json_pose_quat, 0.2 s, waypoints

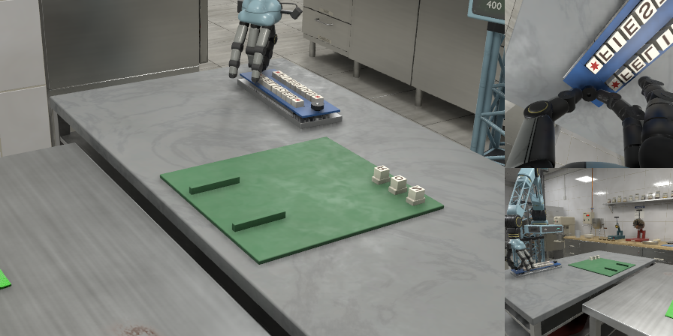R 359 -576 61, 0 -1 -100, 96 29 0, 22, tips 0 -23 175, 30 94 176, 0 22 178, -30 95 176. Camera 1883 733 702, -68 -60 -42, -66 75 2
{"arm": {"position": [0.359, -0.576, 0.061], "rotation": [0.002, 0.596, 0.803, -0.003], "gripper": 0.022, "thumb": [0.000, -0.023, 0.175], "index": [0.030, 0.094, 0.176], "middle": [0.000, 0.022, 0.178], "ring": [-0.030, 0.095, 0.176]}}

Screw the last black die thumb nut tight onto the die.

{"arm": {"position": [0.358, -0.575, 0.057], "gripper": 0.007, "thumb": [0.000, -0.012, 0.171], "index": [0.030, 0.095, 0.176], "middle": [0.000, 0.004, 0.171]}}
